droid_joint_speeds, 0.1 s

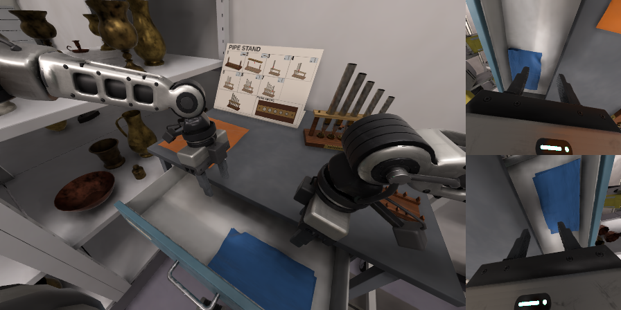R joints 86 34 -82 129 -92 90 20, 313 -58 878, 5 13 -99, -96 26 -1, 56. L joints 116 50 -117 120 110 -66 136, 366 145 879, -5 -22 -97, 96 -27 1, 56. Torso joints 310. Base. Camera 121 26 1193, 73 23 -64, 30 -95 0

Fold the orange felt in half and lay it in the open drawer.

[-0.09, -0.27, 0.05, -0.59, -0.24, -0.34, -0.25, 0.49, 0.07, -0.08, -0.15, -0.55, -0.11, -0.27, -0.52, 0.49, -0.009, 0.000, 0.000, 0.00]
